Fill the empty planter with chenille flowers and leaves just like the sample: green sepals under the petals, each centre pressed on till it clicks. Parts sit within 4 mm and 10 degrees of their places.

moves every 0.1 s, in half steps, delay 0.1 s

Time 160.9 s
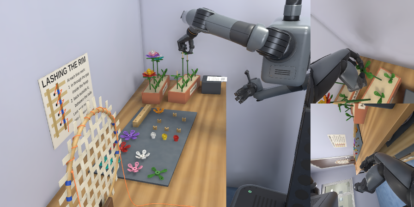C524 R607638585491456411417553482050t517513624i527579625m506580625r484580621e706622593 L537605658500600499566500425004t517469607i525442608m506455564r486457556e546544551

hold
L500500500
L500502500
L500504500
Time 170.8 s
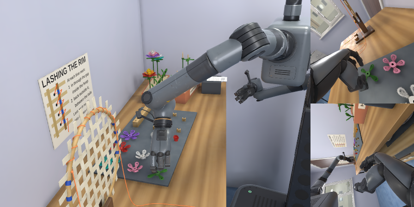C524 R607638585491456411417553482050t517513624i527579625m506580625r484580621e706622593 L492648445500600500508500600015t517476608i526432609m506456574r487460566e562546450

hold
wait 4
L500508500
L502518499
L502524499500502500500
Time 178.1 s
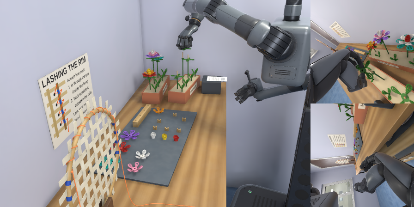C524 R607638585491456411417553482050t517513624i527579625m506580625r484580621e706622593 L535593633500600499574500567005t517470608i525441609m506456567r487458560e560535562

hold
L500498500500500500500
hold
L500500500
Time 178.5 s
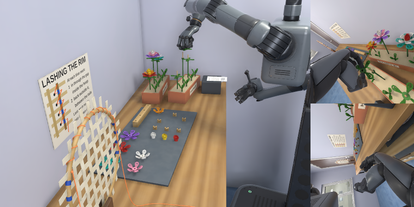C524 R607638585491456411417553482050t517513624i527579625m506580625r484580621e706622593 L535593633500600499574501567005t517470608i525441609m506456567r487458560e560535562

hold
hold
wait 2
L491504505498506501500
L480508509498510501500
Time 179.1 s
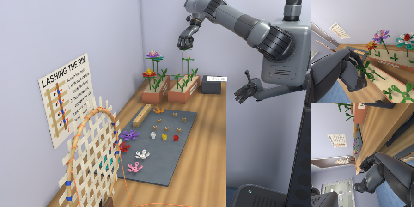C524 R607638585491456411417553482050t517513624i527579625m506580625r484580621e706622593 L534593633500600499575501566005t517470608i525441609m506456567r487458560e560536563

L482512508501510502500
L487512504
L494506500500502500500
L500502500500502500500
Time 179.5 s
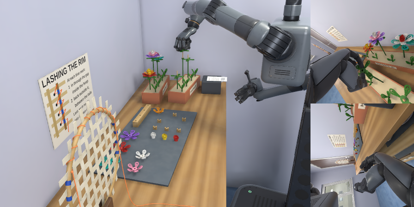C524 R606638585491456411417553482050t517513624i527579625m506580625r484580621e706622593 L531595634499600499578502562005t517470608i525441609m506456567r487458560e560537563

hold
hold
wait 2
L500502500
L500504500
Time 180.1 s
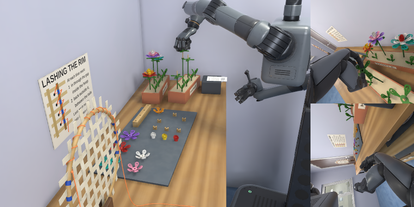C524 R607638585491456411417553482050t517513624i527579625m506580625r484580621e706622593 L531595634499600499579502562005t517470608i525441609m506456567r487458560e560537563

L500504500
L500504500
L500504500
L500504500
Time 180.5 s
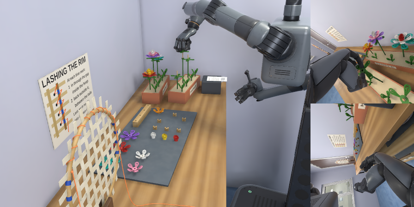C524 R607638585491456411417553482050t517513624i527579625m506580625r484580621e706622593 L531596634499600499579502561005t517470608i525441609m506456567r487458560e560537563

L500504500
L500506500
L500508500
L499510498
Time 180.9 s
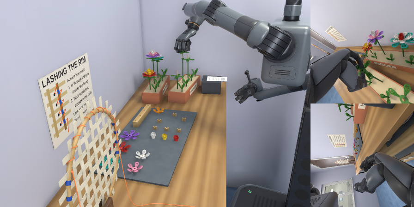C524 R607638585491456411417553482050t517513624i527579625m506580625r484580621e706622593 L531598634499600499579502562005t517470608i525441609m506456567r487458560e560538563

L499510498
L500510500
L500510500
L500510500
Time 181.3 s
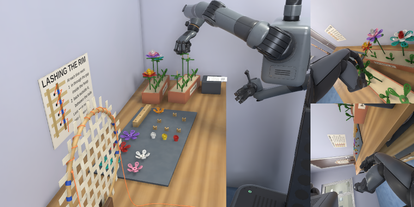C524 R607638585491456411417553482050t517513624i527579625m506580625r484580621e706622593 L531600634499600499579502562005t517470608i525441609m506456567r487458560e559539563

L500510500
L500510500
L500510500
L500508500
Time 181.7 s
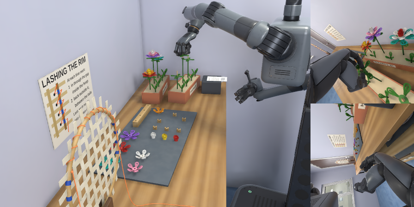C524 R607638585491456411417553482050t517513624i527579625m506580625r484580621e706622593 L531602634499600499579502561005t517470608i525441609m506456567r487458560e559540564

L499508498
L499510498
L500510500
L500506500
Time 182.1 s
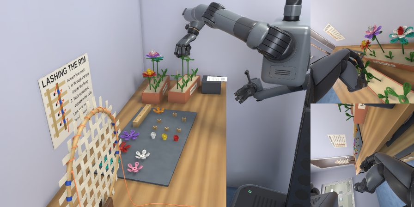C524 R607638585491456411417553482050t517513624i527579625m506580625r484580621e706622593 L531604634499600499579502561005t517470608i525441609m506456567r487458560e559541563

L500504500
hold
hold
Li500501500
Lt500499500
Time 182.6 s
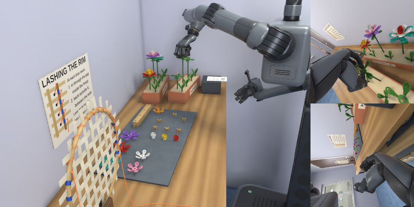C524 R607638585491456411417553482050t517513624i527579625m506580625r484580621e706622593 L531605634499600499579502562006t517471608i525441609m506456567r487458560e559541564

Lt500501500i500499500
Lt500502500
Lt500502500i500498500
Lt500503500i500497500
Lt500505500i501493500m500500501r500500501
Lt500503500m500500504r500501504
Lm500500505r500501505
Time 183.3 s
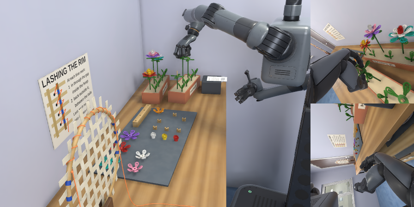C524 R607638585491456411417553482050t517513624i527579625m506580625r484580621e706622593 L531605634499600499579502562013t517475608i526435609m506456568r487458561e559541564

Li500498500m500500505
Lr500500503
Lt500499500m500500502
hold
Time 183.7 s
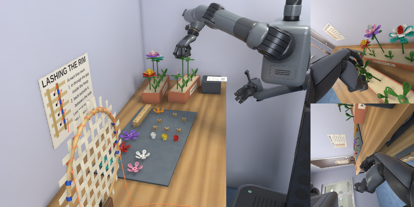C524 R607638585491456411417553482050t517513624i527579625m506580625r484580621e706622593 L531605634499600499579502562014t517475608i526432609m506456574r487459566e559541564

Lm500500501
hold
L500496500t500503500i500497500
L500478500t501508501i501492500
L497458499t501511504i501487505
L494438489499502498500t500516511i501484512
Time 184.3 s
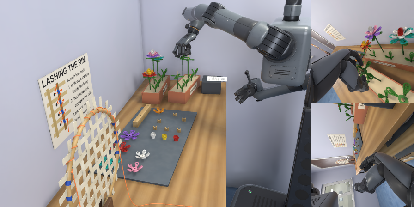C524 R607638585491456411417553482050t517513624i527579625m506580625r484580621e706622593 L530600634499600499579502562025t517482609i527425610m506456575r487459566e559539563

L488430475499506498500t499517514i501482515
L468448439501508496500t499519511i501486510
L449472407501508496500t500516505i501487504e445444407
L440492391499506496500
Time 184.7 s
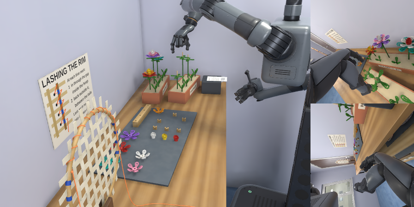C524 R607638585491456411417553482050t517513624i527579625m506580625r484580621e706622593 L524589622501600499582500557058t516504624i528403625m506456575r487459566e552528549

L441504389499506496500i501495500
L443514390499506496500t500502500
L444518392499506498500
L444520392499506498500
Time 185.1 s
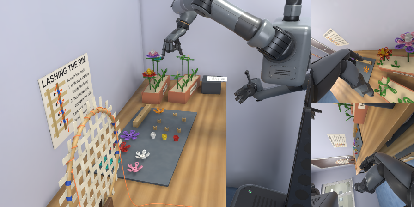C524 R607638585491456411417553482050t517513624i527579625m506580625r484580621e706622593 L511592598503600499585498553065t517509623i528400625m506456575r487459566e542523525

L444524392499506498500
L445526394
L443528394497504499500e496504411
L443530394497506499500e503506413
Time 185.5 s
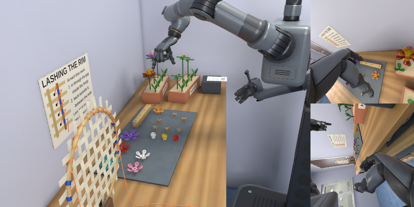C524 R607638585491456411417553482050t517513624i527579625m506580625r484580621e706622593 L499598574504600499587497550065t517510623i528400625m506456575r487459566e540524504

L445532396500506500500
L447534395500506500500
L445536394500506500500
L445538396500506500500
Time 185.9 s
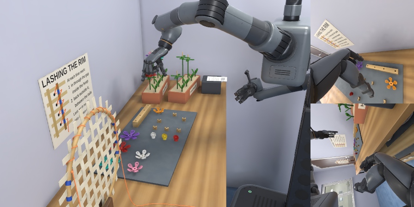C524 R607638585491456411417553482050t517513624i527579625m506580625r484580621e706622593 L487605551504600499589497545065t517510623i528400625m506456575r487459566e542529485

L446540398500506500500
L448542397500506500500e521520441
L448544397501506502500
L447544400501506502500
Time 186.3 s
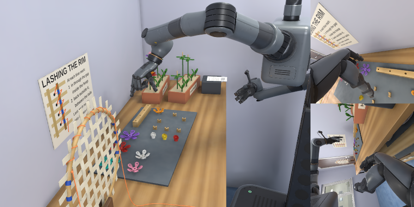C524 R607638585491456411417553482050t517513624i527579625m506580625r484580621e706622593 L477613531505600499591496541065t517510623i528400625m506456575r487459566e545533474

L448550399501506502500
L448552399501508502500
L449554401501510502500
L450558405501510504500
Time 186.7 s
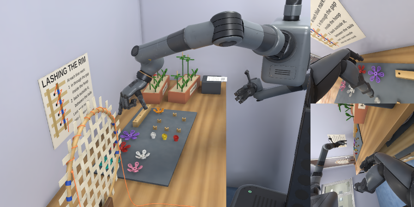C524 R607638585491456411417553482050t517513624i527579625m506580625r484580621e706622593 L465624508504600499593497536065t517510623i528400625m506456575r487459566e549538465

L454562410501512504500
L461560426501512504500e492522501
L472554446502512506500e489518506
L481544468504510505500
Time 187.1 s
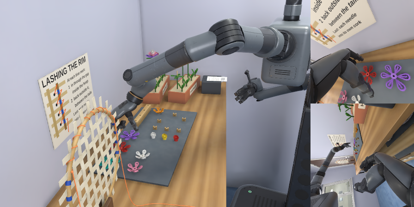C524 R606638585491456411417553482050t517513624i527579625m506580625r484580621e706622593 L456639489502600499597499526065t517510623i528400625m506456575r487459566e548545463

L491532486503508503500
L497516497
L500504500501502502500
L500500500
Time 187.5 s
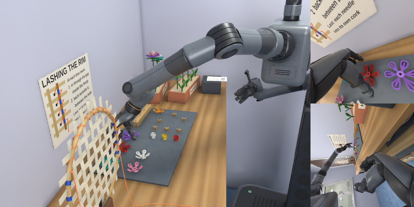C524 R607638585491456411417553482050t517513624i527579625m506580625r484580621e706622593 L454644487500600500598500522065t517510623i528400625m506456575r487459566e547547464

hold
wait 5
Lm500500501
Lt500501500i500497499m500499512
Lt500502499i500495498m500490531
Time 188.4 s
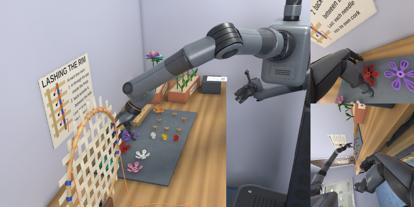C524 R607638585491456411417553482050t517513624i527579625m506580625r484580621e706622593 L454644487500600500598500522065t517509623i528400625m506456575r487459566e547547464

Lt500503499i501494498m500462546
Lm500441536
Lm500455519
Lm500474501
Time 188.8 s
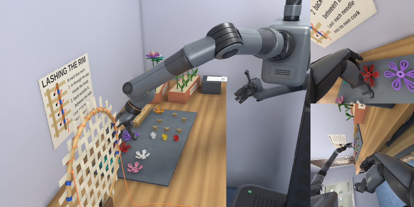C524 R607638585491456411417553482050t517513624i527579625m506580625r484580621e706622593 L454644487500600500598500522092t516512622i529395624m506412625r487459566e547547464

Lm500488499
hold
L500506500i500501500m500500501
L500518500t500494502i500503501m500506500
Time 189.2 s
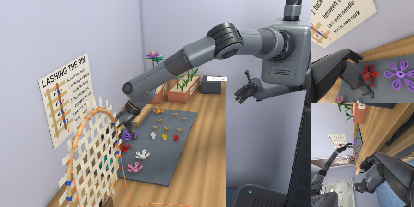C524 R607638585491456411417553482050t517513624i527579625m506580625r484580621e706622593 L454644487500600500598500522096t516512622i529394624m506394625r487459566e547547464

L500526500499502498500t500499501m500502500
L498526501t500495501i500501500m500501500
L499522503t501500500i500499500m500498500
L500516500
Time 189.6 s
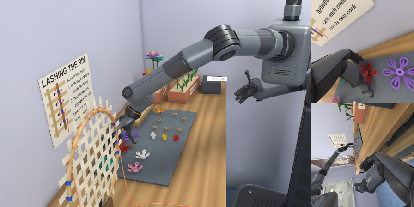C524 R606638585491456411417553482050t517513624i527579625m506580625r484580621e706622593 L454649487501600500598499521094t517509623i528401626m506397625r487459566e545550466

L502510499t500501500i500496499
hold
hold
hold
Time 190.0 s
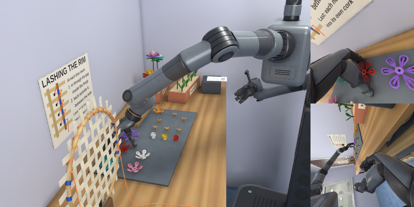C524 R607638585491456411417553482050t517513624i527579625m506580625r484580621e706622593 L454651487501600500598499521096t517509623i529397625m506397625r487459566e544550466

Lt500494501i499505500m500505500
Lt500489501i499511500m500511500
L500500500t500488500i499511500m500512500
Lt500498500i500498500m500500499
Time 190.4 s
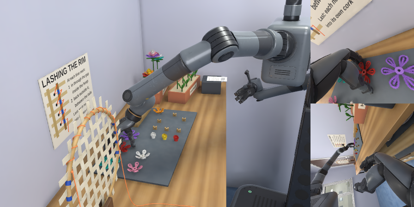C524 R607638585491456411417553482050t517513624i527579625m506580625r484580621e706622593 L454651487501600500598499521078t517501624i528407625m506405625r487459566e544550466

Lt500496501i500499501m500499500r500500498
Lt500495501m500501500r500500497
Lt500493500i500504500m500504500
Li500504500r500500497
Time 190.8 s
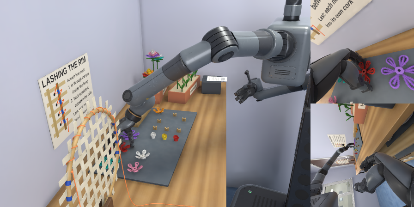C524 R607638585491456411417553482050t517513624i527579625m506580625r484580621e706622593 L454651487501600500598499521077t517499624i528405626m506405624r487459564e544550466

Lr500500497
hold
Lt500494500i500504500m500503500r500500497
L500494500
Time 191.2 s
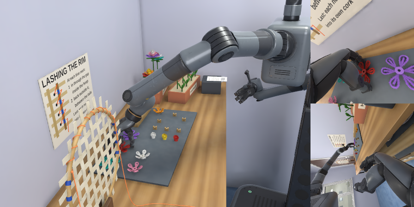C524 R607638585491456411417553482050t517513624i527579625m506580625r484580621e706622593 L454651487501600500598499521076t517498624i528406625m506405624r487459561e544550466

L500484500
L501468502m500504500r500499499
L501454502498502501500
L504448518497504499500
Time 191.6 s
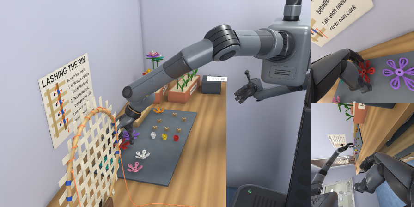C524 R606638585491456411417553482050t517513624i527579625m506580625r484580621e706622593 L454646487500600500598500521075t517498623i528406625m506406624r487459559e546549465

L515448546494508496500t501493501m500503500r500499499
L525450572494510494500
L535452590494508494500
L542456598496506495500
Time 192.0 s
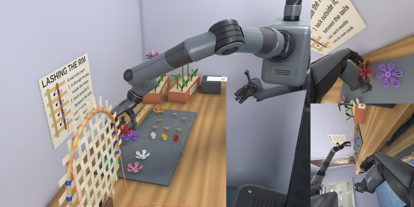C524 R607638585491456411417553482050t517513624i527579625m506580625r484580621e706622593 L458635498503600496599497515074t517498624i528407625m506407624r487458558e548544463

L545458601497504497500
L547462600497504497500
L550466602
L550468602499504498500e484476537
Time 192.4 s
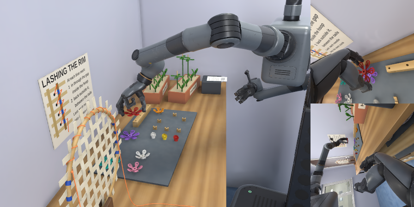C524 R607638585491456411417553482050t517513624i527579625m506580625r484580621e706622593 L470625523505600494599496512074t517497624i528407625m506407624r486457558e546539468

L550468602499504498500
L552468601
L553470599499502498500
L553470599
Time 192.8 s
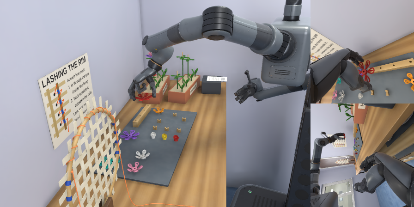C524 R607638585491456411417553482050t517513624i527579625m506580625r484580621e706622593 L481618545505600493599495510074t517497624i528407625m506407624r486457558e542534478

L553472600
L553472600500502500500e484480568
L555474600e488480573
L555474600e491482576
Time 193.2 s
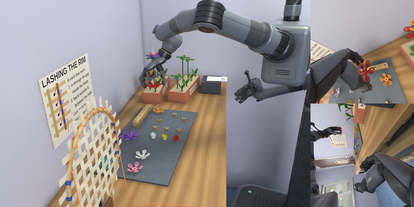C524 R606638585491456411417553482050t517513624i527579625m506580625r484580621e706622593 L491613564505600493600496509074t517497624i528407625m506407624r486457558e539531488

L555476600502502499500
L557478599503502501500
L559480597503500501500
L559482599503498501500
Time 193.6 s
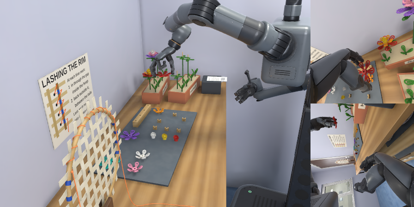C524 R607638585491456411417553482050t517513624i527579625m506580625r484580621e706622593 L505607589504600494600496508074t517497624i528407625m506407624r486457558e538528510

L561486598503498503500
L558492588504498505500
L551498574506498504500e518498570
L540506552506498504500
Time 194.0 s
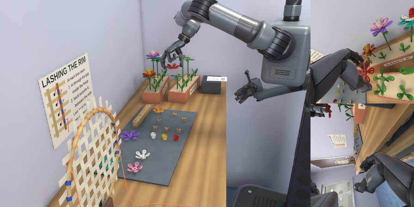C524 R607638585491456411417553482050t517513624i527579625m506580625r484580621e706622593 L517605609502600496599499510074t517497624i528407625m506407624r486457558e541528528

L526514529506496504500
L513514513505498503500
hold
L500502500
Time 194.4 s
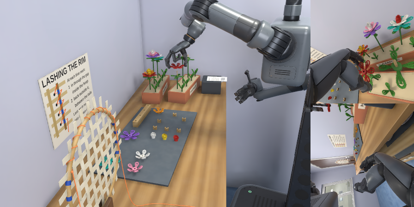C524 R607638585491456411417553482050t517513624i527579625m506580625r484580621e706622593 L521608613500600499599501512074t517497624i528407625m506407624r486457558e542529533

hold
hold
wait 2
Lt499495500i500504500
hold
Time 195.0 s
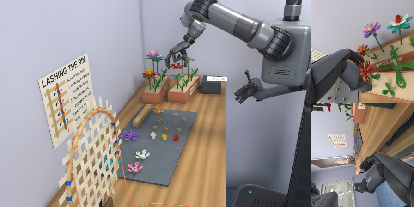C524 R607638585491456411417553482050t517513624i527579625m506580625r484580621e706622593 L521608613500600499599501512074t517497624i528407625m506407624r486457558e542529533

hold
L504508499500504500500
L506514498500508500500
L504510499500506500500t501494501
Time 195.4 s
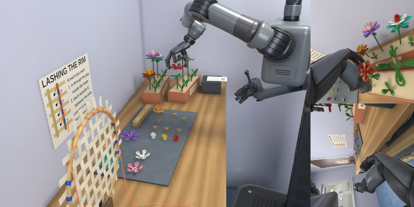C524 R607638585491456411417553482050t517513624i527579625m506580625r484580621e706622593 L522609613499600499600501508074t516498624i528407625m506407624r486457558e541529532

hold
hold
hold
hold
L500502500
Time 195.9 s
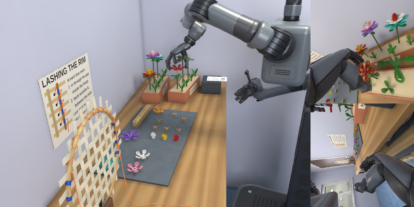C524 R607638585491456411417553482050t517513624i527579625m506580625r484580621e706622593 L522610613499600499600501508074t516498624i528407625m506407624r486457558e541529532

L500504500
L500506500
hold
L500504500
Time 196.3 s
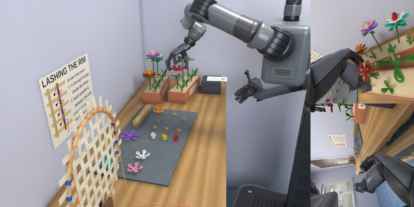C524 R607638585491456411417553482050t517513624i527579625m506580625r484580621e706622593 L522611613500600499600501508074t516498624i528407625m506407624r486457558e541530532

L500504500
L500504500
L500504500
L500506500t502494500i500503501
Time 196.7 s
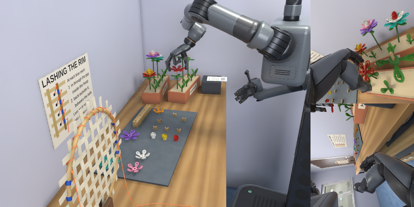C524 R607638585491456411417553482050t517513624i527579625m506580625r484580621e706622593 L522611613500600499600501508074t516498624i528407625m506407624r486457558e541530533

L500500500
Lt500495500m500503500
Lt499496500i500503500m500503500
Lm500503500
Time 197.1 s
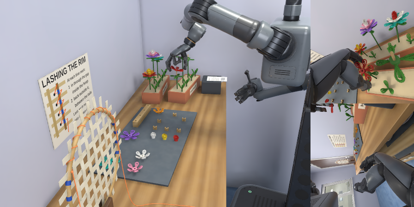C524 R607638585491456411417553482050t517513624i527579625m506580625r484580621e706622593 L522611613500600499600500508065t517492624i527410625m506410624r486457558e541530533

Li500503500
Lm500502500
Lt500507499i500498499m500498500r500502508
hold
